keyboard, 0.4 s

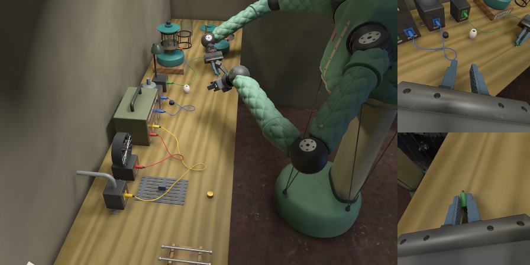R 113 1020 1747, 26 63 -73, -94 1 -33, 13. L 66 859 1340, -51 63 59, 76 0 65, 26. Base. Camera 1037, 0 65 76, 100 0 0

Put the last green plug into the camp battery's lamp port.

R> r12 s1 x13
